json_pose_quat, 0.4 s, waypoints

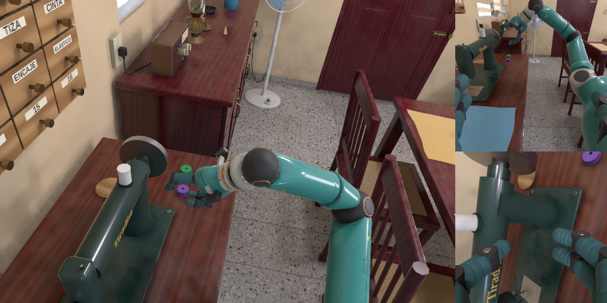R 518 -480 219, 68 -20 -70, -73 -24 -64, 46, tips 0 -32 145, 12 31 146, -12 31 146. L 371 106 273, 0 -99 -15, -100 0 -2, 126, tips 0 75 145, 12 -74 147, -12 -74 147. Camera 396 41 803, 4 -77 -64, -98 -15 11
{"right": {"position": [0.518, -0.480, 0.219], "rotation": [0.157, -0.703, 0.596, -0.354], "gripper": 0.046, "thumb": [0.000, -0.032, 0.145], "index": [0.012, 0.031, 0.146], "middle": [-0.012, 0.031, 0.146]}, "left": {"position": [0.371, 0.106, 0.273], "rotation": [0.454, 0.532, -0.541, 0.467], "gripper": 0.126, "thumb": [0.000, 0.075, 0.145], "index": [0.012, -0.074, 0.147], "middle": [-0.012, -0.074, 0.147]}}

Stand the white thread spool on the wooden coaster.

{"right": {"position": [0.546, -0.490, 0.240], "rotation": [0.108, -0.776, 0.418, -0.460]}}
